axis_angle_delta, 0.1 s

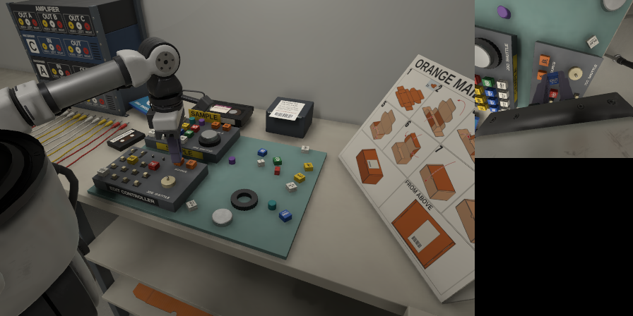R 655 229 71, 0 0 -100, -84 -54 0, 19. Base. Camera 227 -218 470, 69 45 -57, 52 -85 -4

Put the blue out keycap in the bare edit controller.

position: -2.3 4.5 0.2; rotation: 0.00 0.00 1.00 24.5; gripper: 0.0
base: 0.0 0.0 0.0
